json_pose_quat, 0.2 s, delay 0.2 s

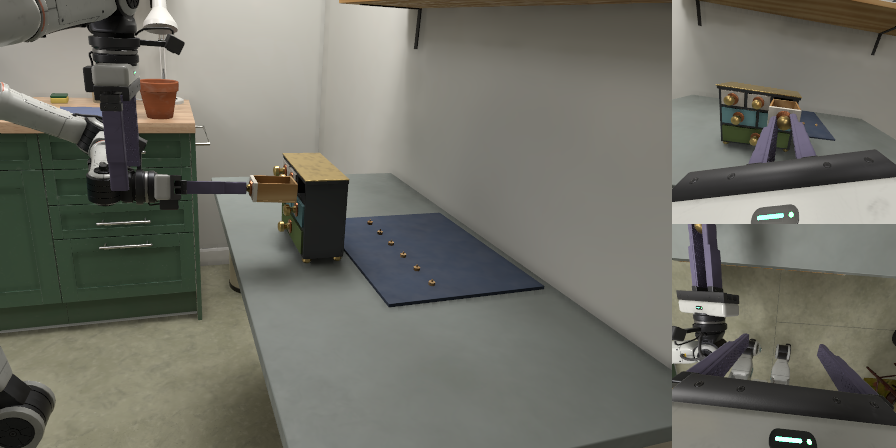R 429 -96 261, 0 0 -100, 0 -100 0, 128. L 617 95 169, 100 7 -4, 8 -95 29, 24. Base. Camera 564 -951 497, 23 90 -36, 97 -22 6
{"right": {"position": [0.429, -0.096, 0.261], "rotation": [0.001, -1.000, 0.000, -0.001], "gripper": 0.128}, "left": {"position": [0.617, 0.095, 0.169], "rotation": [0.077, 0.711, 0.132, 0.687], "gripper": 0.024}, "base": [0.000, 0.000, 0.000]}

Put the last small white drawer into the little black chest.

{"left": {"position": [0.628, 0.096, 0.167], "rotation": [0.074, 0.706, 0.128, 0.693], "gripper": 0.012}}
